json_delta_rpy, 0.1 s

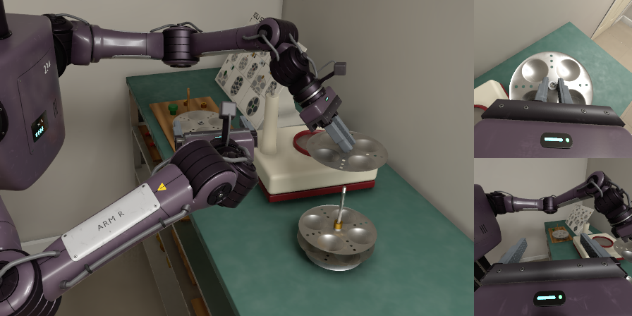R 472 -50 368, -26 96 -9, 96 27 2, 110. L 751 114 260, 66 -23 -71, -34 -94 0, 18. Base. Camera 574 -922 837, -5 85 -52, 100 8 4

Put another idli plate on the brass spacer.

{"left": {"position": {"x": 0.9, "y": -13.7, "z": -8.8}, "rotation": {"roll": 0.5, "pitch": 0.0, "yaw": -1.7}, "grip": 0.00}}
